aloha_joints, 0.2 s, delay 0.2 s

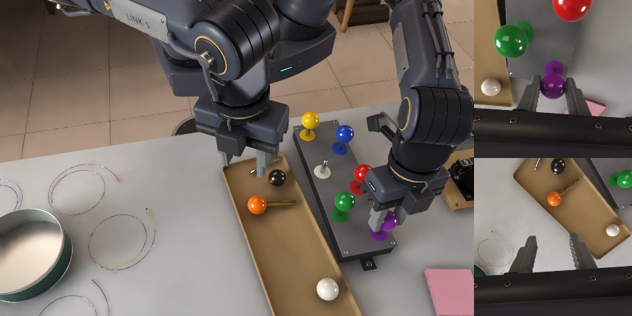R joints 23 45 58 65 -52 96 -108, 557 -215 202, -2 6 -100, 70 72 3, 45. L joints -15 74 26 30 -44 82 -155, 674 -7 82, 11 -4 -99, 9 100 -3, 34. Torso joints 427. Camera 870 -350 664, -56 22 -80, 37 93 0
[-0.257, 1.290, 0.445, 0.524, -0.766, 1.426, -2.711, 0.30, 0.395, 0.789, 1.014, 1.141, -0.899, 1.671, -1.886, 0.41, 0.427]

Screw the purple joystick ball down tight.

[-0.256, 1.291, 0.445, 0.522, -0.766, 1.428, -2.711, 0.41, 0.395, 0.789, 1.014, 1.141, -0.899, 1.671, -1.886, 0.41, 0.428]
